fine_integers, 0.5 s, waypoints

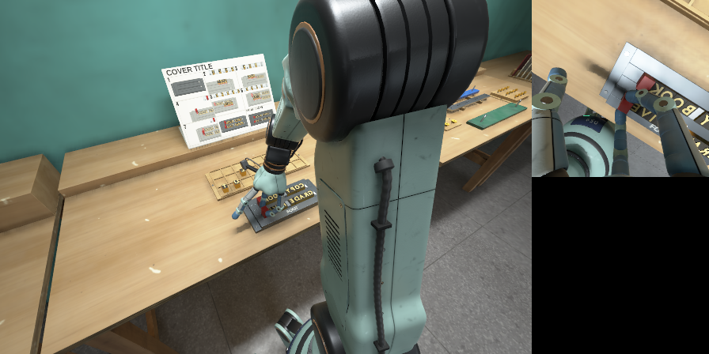R 289 -169 54, 7 23 -97, -40 -89 -24, 67, tips 0 -87 145, 17 8 147, -16 10 147. Base. Camera 27 146 577, 45 -57 -69, -78 -62 0
28923,-16903,5424,-28377,6074,-338,6707,0,-8748,14466,1653,777,14683,-1617,970,14683,0,0,0

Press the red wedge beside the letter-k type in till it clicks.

29008,-16902,5228,-28349,6049,-308,7610,0,-8768,14457,2361,1162,14701,-2241,1392,14522,11,-7,0
